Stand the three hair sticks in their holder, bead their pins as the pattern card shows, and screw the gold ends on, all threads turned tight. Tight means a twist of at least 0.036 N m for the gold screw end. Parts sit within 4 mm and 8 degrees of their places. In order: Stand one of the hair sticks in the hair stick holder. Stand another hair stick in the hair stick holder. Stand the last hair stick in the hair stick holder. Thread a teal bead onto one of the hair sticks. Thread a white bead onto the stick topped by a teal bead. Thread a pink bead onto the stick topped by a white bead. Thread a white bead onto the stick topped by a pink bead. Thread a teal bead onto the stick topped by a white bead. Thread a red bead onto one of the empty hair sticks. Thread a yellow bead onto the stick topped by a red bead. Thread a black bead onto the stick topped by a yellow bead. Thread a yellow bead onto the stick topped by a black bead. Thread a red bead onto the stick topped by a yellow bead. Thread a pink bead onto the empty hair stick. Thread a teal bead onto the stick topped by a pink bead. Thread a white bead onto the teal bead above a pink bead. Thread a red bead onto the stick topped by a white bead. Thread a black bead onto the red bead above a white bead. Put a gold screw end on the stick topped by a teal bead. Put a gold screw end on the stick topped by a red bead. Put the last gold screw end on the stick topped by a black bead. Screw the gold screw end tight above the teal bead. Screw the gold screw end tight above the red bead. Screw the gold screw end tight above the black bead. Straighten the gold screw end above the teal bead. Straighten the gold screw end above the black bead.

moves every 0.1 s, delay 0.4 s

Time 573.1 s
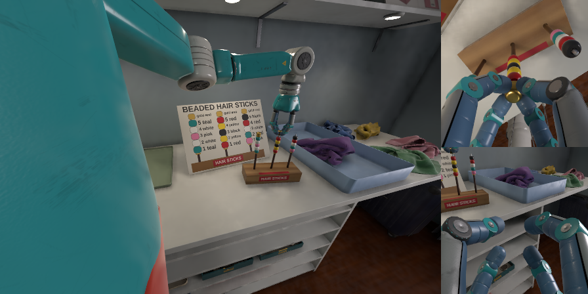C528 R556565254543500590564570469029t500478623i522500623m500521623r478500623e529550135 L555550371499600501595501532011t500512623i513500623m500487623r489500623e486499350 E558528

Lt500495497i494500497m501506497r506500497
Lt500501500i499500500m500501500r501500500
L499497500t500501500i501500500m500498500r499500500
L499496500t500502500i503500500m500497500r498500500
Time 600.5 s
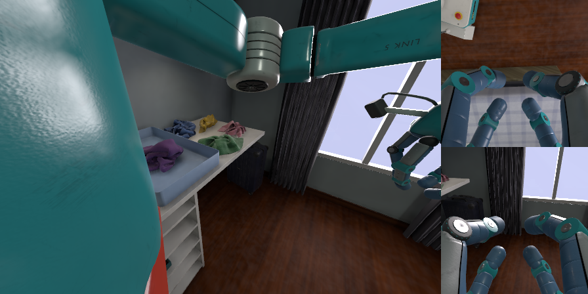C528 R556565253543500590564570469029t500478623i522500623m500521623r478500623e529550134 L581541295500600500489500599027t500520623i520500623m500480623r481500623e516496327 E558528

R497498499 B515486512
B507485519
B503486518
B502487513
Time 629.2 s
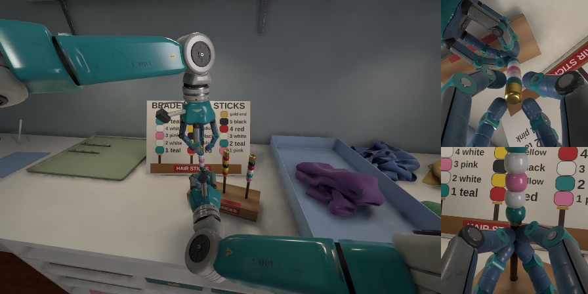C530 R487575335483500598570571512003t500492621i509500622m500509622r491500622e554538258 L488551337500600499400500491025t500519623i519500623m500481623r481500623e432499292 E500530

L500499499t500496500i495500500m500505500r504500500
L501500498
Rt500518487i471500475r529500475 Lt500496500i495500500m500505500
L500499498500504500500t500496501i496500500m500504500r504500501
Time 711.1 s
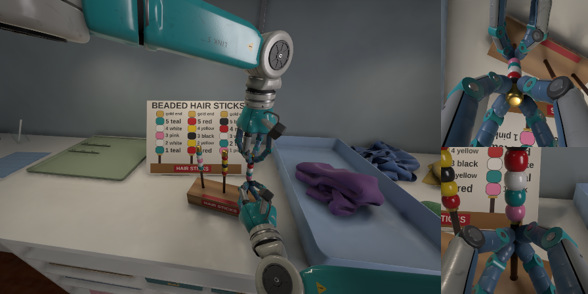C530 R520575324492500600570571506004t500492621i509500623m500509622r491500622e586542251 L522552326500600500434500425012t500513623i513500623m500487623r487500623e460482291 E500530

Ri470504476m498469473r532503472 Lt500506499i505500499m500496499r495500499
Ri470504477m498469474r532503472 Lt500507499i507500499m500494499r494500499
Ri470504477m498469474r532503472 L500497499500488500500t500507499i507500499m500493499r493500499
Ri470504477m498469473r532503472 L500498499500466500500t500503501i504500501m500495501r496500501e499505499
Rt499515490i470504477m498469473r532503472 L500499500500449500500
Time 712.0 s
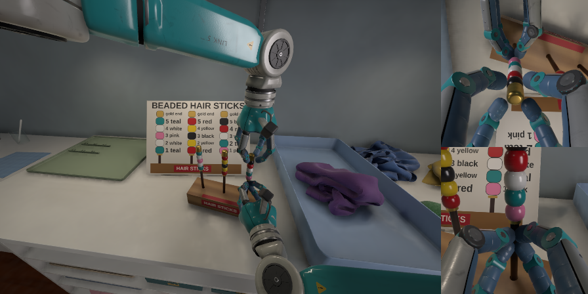C530 R520575324492500600571571506004t500492621i509500623m500509622r491500622e586542251 L522551326500600500436500423026t500520622i519500622m500481622r481500622e460483291 E500530

Ri471504477m498469473r532503472 L500499500500444500500
Ri471504477m498469473r532503472 L500499499500443500500
Ri471504477m498469473r532503472 L500498499500443500500
Ri471504477m498469473r532503472 L500498499501444500500
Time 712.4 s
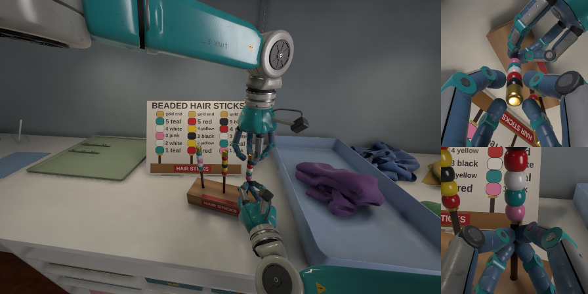C530 R520575324492500600571571506004t500492621i509500623m500509622r491500622e586542251 L522552326499600500514500401027t500520623i520500623m500480623r480500623e460484291 E500530

Rt499515490i471504477m498469473r532503472 L500499499501444500500
Rt499515490i471504477m498469473r532504472 L500499499500444500500
Rt499515490i471504477m498469473r532504472 L500499499500444500500
Rt499515490i471504477m498469473r532504472 L500498499501444500500
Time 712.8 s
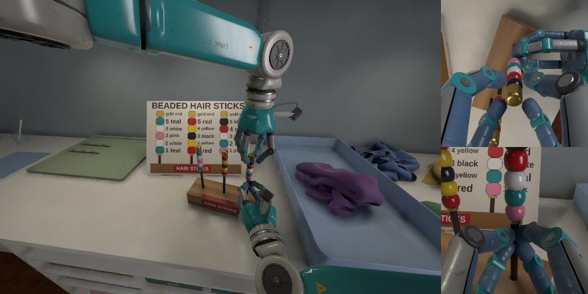C530 R520575324492500600571571506004t500492621i509500623m500509622r491500622e586542251 L522552326499600499582500443027t500520623i520500623m500480623r480500623e461484290 E500530

Rt499515490i471504477m498469473r532504472 L500498499501444500500
Rt499515490i471504477m498469473r532504472 L499499499500444500500
Rt499515490i471504477m498469473r532504472 L500499499500444500500
Rt499515490i471504477m498469473r532504472 L500499500500444500500
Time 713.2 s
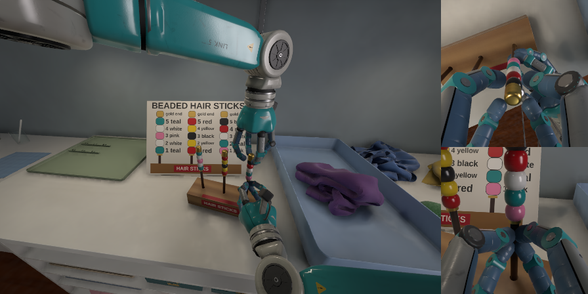C530 R520575324492500600571571506004t500492621i509500623m500509622r491500622e586542251 L522552326500600499597501523027t500520623i520500623m500480623r480500623e461484290 E500530

Rt499515490i471504477m498469473r532504472 L500499499500444500500
Rt499515490i471504477m498469473r532504472 L500499499500444500500
Rt499515490i471504477m498469473r532504472 L500498499500444500500e498506499
Rt499515490i471504477m498469473r532504471 L500498499500444500500
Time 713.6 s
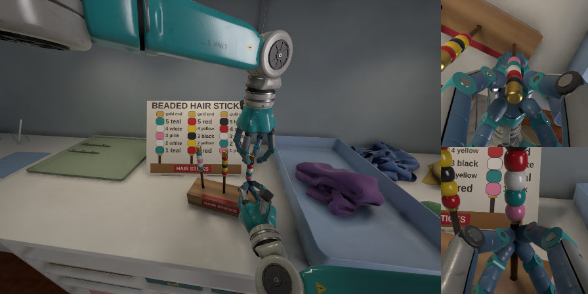C530 R520575324492500600571571506004t500492621i509500623m500509622r491500622e586542251 L522552326500600499549501587027t500520623i520500623m500480623r480500623e460484291 E500530

Rt499515490i471504477m498469473r532504471 L500499499500444501500
Rt499515490i471504477m498469473r532504471 L500499499500444501500
Rt499515490i471504477m498469473r532504471 L500499499501443500500
Rt499515490i471504477m498469473r532504471 L499499499501443500500
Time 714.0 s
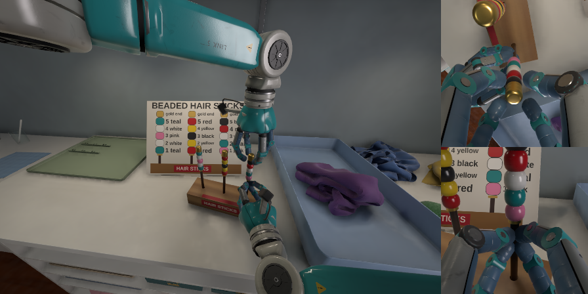C530 R520575324492500600571571506004t500492621i509500623m500509622r491500622e586542251 L522552326500600499468501595027t500520623i520500623m500480623r480500623e460485291 E500530

Rt499515490i471504477m498469473r532504471 L499498499500444500500
Rt499515490i471504477m498469473r532504471 L500498499500457500500
Rt499515490i471504477m498469473r532504471 L501499499500478500500
Rt499515490i471504477m498469473r532504471
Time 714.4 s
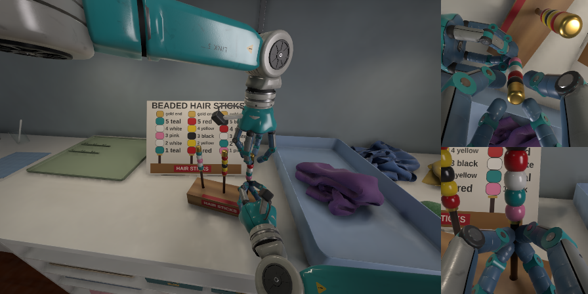C530 R520575324492500600570571506004t500492621i509500623m500509622r491500622e586542251 L522552326500600500409500541027t500520623i520500623m500480623r480500623e460486290 E500530

Rt499515490i471504477m498469473r532504471
Rt499515490i471504477m498469473r532504471 L500498499500500500500
Rt499515490i471504477m498469473r532504471
Ri471504477m498469473r532504471
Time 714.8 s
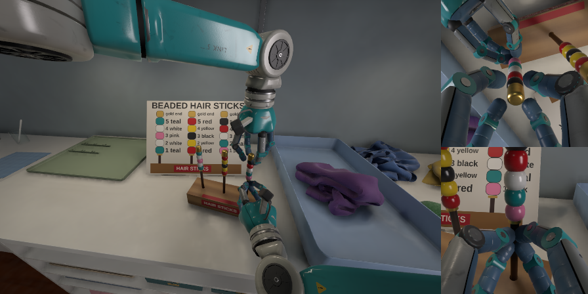C530 R520575324492500600571571506004t500492621i509500623m500509622r491500622e586542251 L522552326500600500402500481027t500520623i520500623m500480623r480500623e460487290 E500530

Rt499514490i471504477m498469473r532504471 L500499500t500495500i495500500m500504500r504500500
Rt499514490i471504477m498469473r532504471
Rt499514490i471504477m498469473r532504471 L500500499t500494500i495500500m500505500r505500500
Rt499514490i471504477m498469472r532504471 Li496500500m500505500r505500500
Ri471504477m498469472r532504471 L500499499500512500500t500497498i495500498m500504498r504500498
Ri471504477m498469472r532504471 L500498499500535500500t500494497i491500496m500507496r507500496
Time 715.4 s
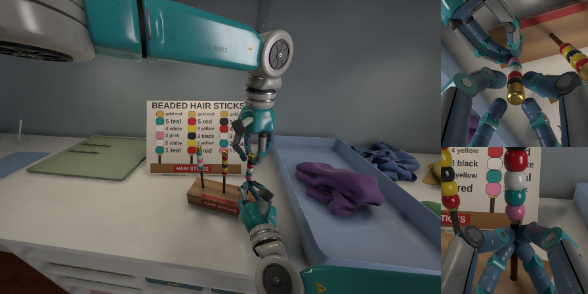C530 R520575324492500600571571506004t500492621i509500623m500509622r491500622e586542251 L522552326500600500402500481023t500518623i518500623m500481623r482500623e460487290 E500530

Rt499514491i471504477m498469473r532504471 L500498499500551500500t500496498i494500497m500505497
Rt499514491i471504477m498469473r532504471 L500498499500555500500t500496498i495500497
Rt499514491i471505477m498469473r532504471 L500498499500556500500t500496498i494500497m500505498
Rt499514491i471505477m498469473r532504471 L500498500500556500500t500495497i493500496m500506497r507500497
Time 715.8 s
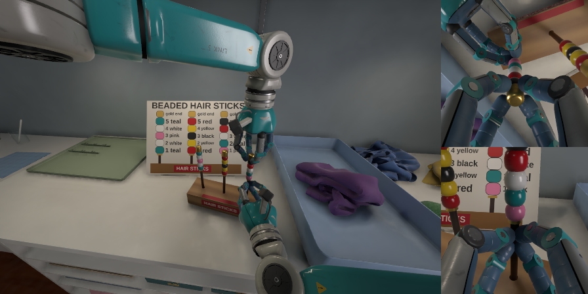C530 R520575324492500600570571506004t500492621i509500623m500509622r491500622e586542251 L522552326500600500400500494013t500514623i513500623m500487622r486500623e460487290 E500530

Rt499514491i471505477m498469473r532504471 L500498500500556500500
Rt499514491i471505477m498469473r532504471 L501498499500556500500m500506497
Rt499514491i471505477m498469473r532504471 L501498499500556500500
Rt499514491i471505478m498469473r532504471 L500498499500556500500
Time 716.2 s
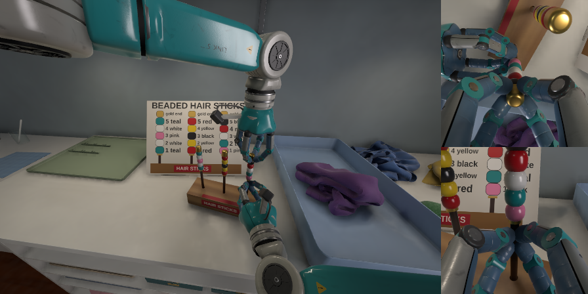C530 R520575324492500600570571506004t500492621i509500623m500509622r491500622e586542251 L522552326500600500427500569011t500513622i512500622m500488621r487500622e460486290 E500530

Rt499514491i471505478m498469473r532504471 L500498499499556500500
Rt499514491i471505478m498469473r532504471 L500498499499556500500
Rt499514491i471505478m498469473r532504471 L500498499500556500500
Rt499514491i471505478m498469473r532504471 L500498499500556499500
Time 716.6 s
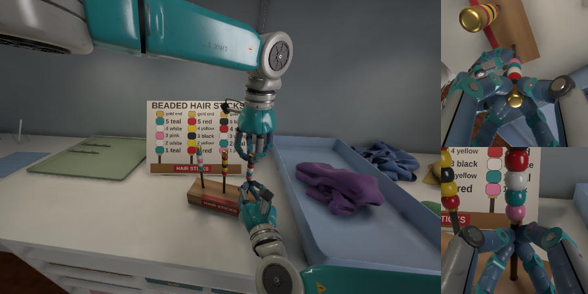C530 R520575324492500600570571506004t500492621i509500623m500509622r491500622e586542251 L522552326500600500502500600011t500512622i512500622m500488621r487500622e460485290 E500530

Rt499514491i471505478m498469473r532504471 L500497499500557499500
Rt499514491i471505478m498469473r532504471 L500497499500556500500
Rt499514491i471505478m498469473r532504471 L501498499500556500500
Rt499514491i471505478m498469473r532504471 L501498499500556500500
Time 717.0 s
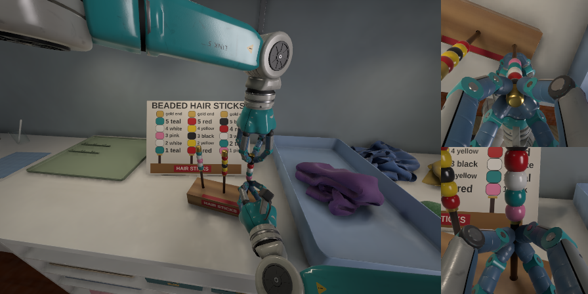C530 R520575324492500600570571506004t500492621i509500623m500509622r491500622e586542251 L522552326500600499575501566011t500512622i512500622m500488621r487500622e460484290 E500530

Rt499514491i471505478m498469473r532504471 L500498499500556500500
Rt499514491i471505478m498469473r532504471 L500497499500556500500
Rt499514491i471505478m498469473r532504471 L500497499500557500500
Rt499514491i471505477m498469472r532504470 L500498499500557500500
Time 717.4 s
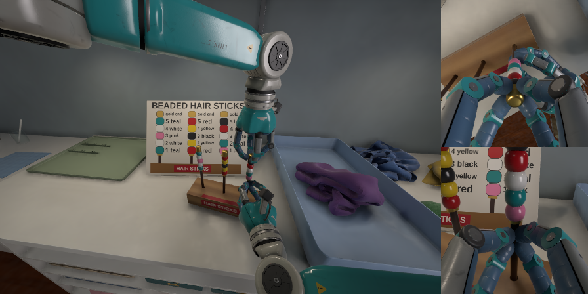C530 R520575324492499600570571506004t500492621i509500623m500509622r491500622e586542251 L522552326500600499599500489011t500512622i512500622m500488621r487500622e460484291 E500530

Rt499514491i471505477m498469472r532504470 L500498499500556500500
Rt499514491i471505478m498469472r532504471 L500498499500556500500
Rt499514491i471505478m498469472r532504471 L500497499500556500500
Rt499514491i472505478m498469472r532504471 L500497499500557500500
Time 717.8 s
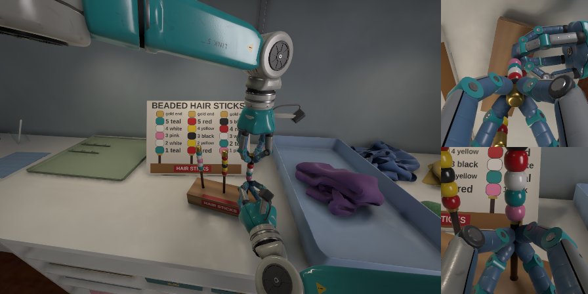C530 R520575324492499600570571506004t500492621i509500623m500509622r491500622e586542251 L522552326500600500559500419011t500512622i512500622m500488621r487500622e460483291 E500530

Ri472505478m498469473r532504471 L500498499500556500500t500496498i493500496m500507496
Ri472505478m498469473r532504471 L500498499500556500500
Ri472505478m498469473r532504471 L500498499500544500500
Ri472505478m498469473r532504471 L500497499500521500500
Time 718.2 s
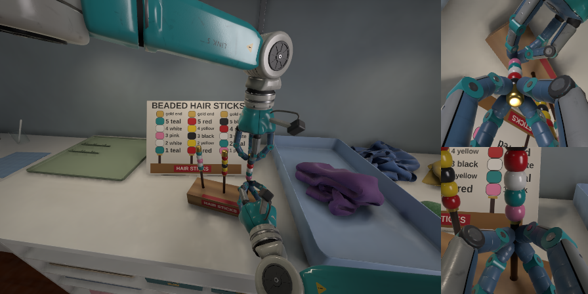C530 R520575324492499600570571506004t500492621i509500623m500509622r491500622e586542251 L522552326500600500479500402011t500512622i512500622m500488621r487500622e460483291 E500530

Ri472505478m498469473r532504471 L500497499500506500500
Ri472505478m498469473r533504471
Rt499513491i472505478m498469472r533504470 L501498500
Rt499513491i472505478m498469472r533504470
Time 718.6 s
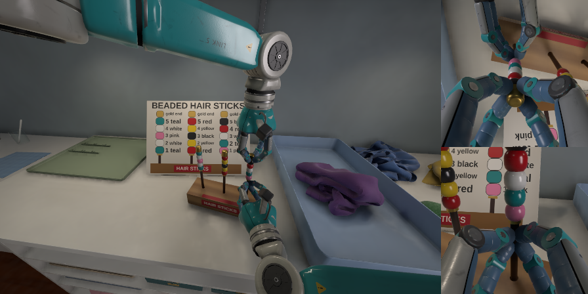C530 R520575324492500600570571506004t500492621i509500623m500509622r491500622e586542251 L522552326500600500422500438011t500512622i511500622m500488621r487500622e460483291 E500530

Rt499513491i472505478m498469472r533504470
Rt499513491i472505478m498469472r533504470 L500497499t500498499i497500498m500503498r504500498
Rt499513491i472505478m498469472r533504470 Lt500499500i499500500m500501500r501500500
Rt499513491i472505478m498469472r533504470 L500497499500487500500t500501500i501500500m500499500r498500500
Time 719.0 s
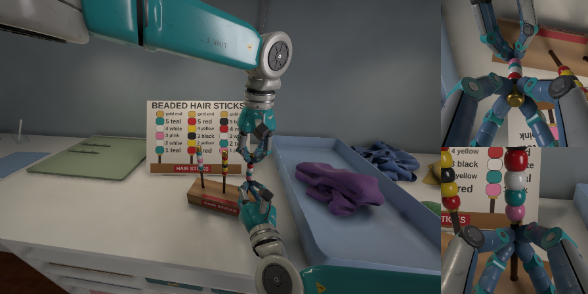C530 R520575324492500600570571506004t500492621i509500623m500509622r491500622e586542251 L522552326500600500420500440011t500513622i511500622m500488621r487500622e460483291 E500530

Rt499513491i472505478m498469472r533504470 L500497499500465500500t500503500i503500500m500497500r497500500
Ri472505478m498469472r533504470 L500497499500450500500t500504500i503500500m500497500r497500500e500502500
Ri472505478m498469472r533504470 L500498499500445500500i503500500
Ri472505478m498469472r533505470 L500500499500444500500t500502500i503500500r498500500
Rt499513492i472505478m498469472r533505470 L499499500500444500500t500502500i503500501m500498501r498500500
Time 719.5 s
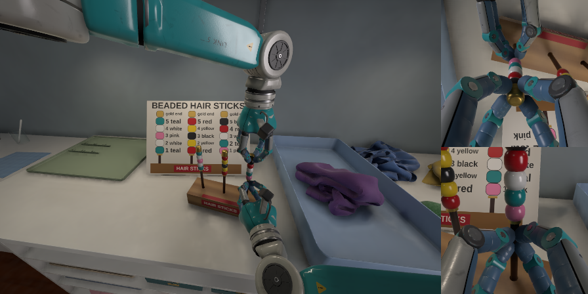C530 R520575324492500600570571506004t500492621i509500623m500509622r491500622e586542251 L522552326500600500430500429014t500514623i513500622m500487622r485500623e460483291 E500530

Rt499513492i472505478m498469472r533505470 L499499499500444500500i503500501m500497501
Rt499513492i472505478m498468472r533505470 L499499499500443500500i503500501m500497501r498500501
Rt499513492i472505478m498468472r533505470 L500499499500443500500
Rt499513492i472505478m498468472r533505470 L500498499500443500500t500501501m500498501
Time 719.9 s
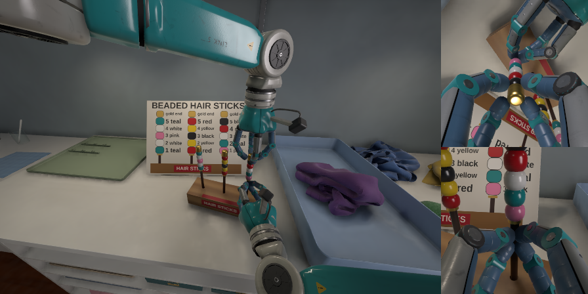C530 R520575324492500600571571506004t500492621i509500623m500509622r491500622e586542251 L522552326500600500503500400020t500518623i516500622m500484622r483500622e460483291 E500530

Rt499513492i472505478m498468472r533505470 L500498499500444500500
Rt499513492i472505478m498468472r533505470 L500499500500444500500e500504499
Rt499513492i472505478m498468472r533505470 L500499499500443500500
Rt499513492i472505478m498468472r533505470 L500499499500443501500
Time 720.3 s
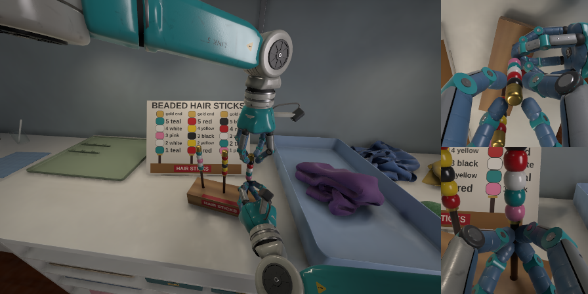C530 R520575324492500600571571506004t500492621i509500623m500509622r491500622e586542251 L522552326500600499576500435024t500519623i519500623m500482623r481500623e460483291 E500530

Rt499513492i472505478m497468472r533505470 L500498500501444501500
Rt499513492i472505478m497468472r533505470 L500498499501444500500
Rt499513492i472505478m497468472r533505470 L500499499500444500500
Rt499513492i472505478m497468472r533505470 L500499499500445500500
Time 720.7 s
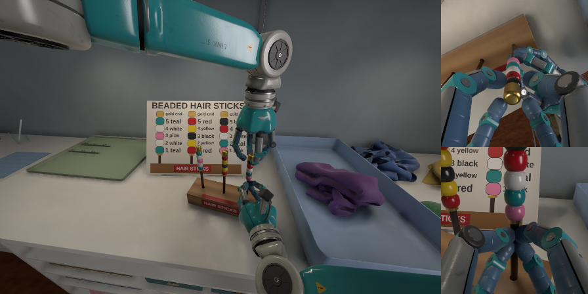C530 R520575324492500600571571506004t500492621i509500623m500509622r491500622e586542251 L522552326500600499599500513026t500520624i519500623m500481623r481500623e460484291 E500530

Rt499513492i472506479m497468472r533505470 L500499499500444500500
Rt499513492i472506479m497468472r533505470 L500499499501444500500
Rt499513492i472506479m497468472r533505470 L500499499500443500500
Rt499513492i472506479m497468472r533505470 L500498499500444500500
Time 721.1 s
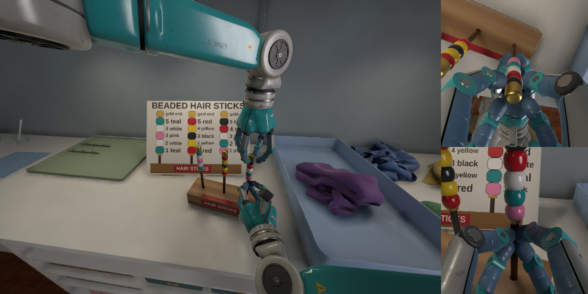C530 R520575324492500600571571506004t500492621i509500623m500509622r491500622e586542251 L522552326500600499557501582026t500520624i519500623m500481623r481500623e460484291 E500530

Rt499513492i472506479m497468472r533505470 L500498499500444500500e501505500
Rt499513492i472506479m497468472r533505470 L500499499500444500500
Rt499513492i472506479m497468472r533505470 L500499499500444500500
Rt499513492i472506479m497468472r533505470 L500498500500444500500
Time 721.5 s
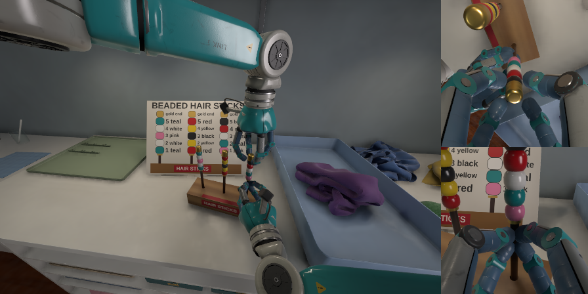C530 R520575324492500600571571506004t500492621i509500623m500509622r491500622e586542251 L522552326500600499478501597026t500520624i519500623m500481623r481500623e460484291 E500530

Rt499513492i472506479m497468472r533505470 L500498499500444500500
Rt499513492i472506479m497468472r533505470 L500499499500444500500
Rt499513492i472506479m497468472r533505470 L500499499500456501500
Rt499513492i472506479m497468472r533505470 L500499499500478501500
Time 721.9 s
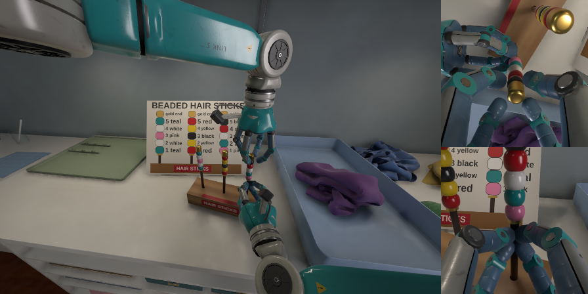C530 R520575324492500600571571506004t500492621i509500623m500509622r491500622e586542251 L522552326500600499413501549026t500520624i519500623m500481623r481500623e460486290 E500530

Rt499513492i472506479m497468472r533505470
Rt499513492i472506479m497468472r533505470
Rt499513492i472506479m497468472r533505470
Rt499513492i472506479m497468472r533505470 Lt500494500i495500500m500505500r505500500
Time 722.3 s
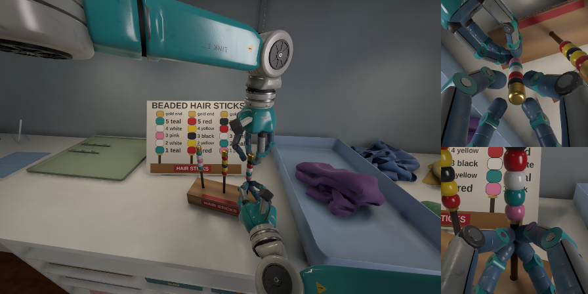C530 R520575324492500600571571506004t500492621i509500623m500509622r491500622e586542251 L522552326500600499402500482026t500520624i519500623m500481623r481500623e460486290 E500530

Rt499512492i472506479m497468472r533505470 L499499499
Rt499512492i472506479m497468472r533505470 Lt500494500i495500500m500506500r506500500
Rt499512492i472506479m497468472r533505470 Lt500497498i497500498m500504498r504500498
Rt499512492i472506479m497468472r533505470 L500499500500512500500t500494497i492500496m500509496r509500496
Rt499512492i472506479m497468472r533505470 L500499500500534500500t500496498i495500498m500505497r506500497
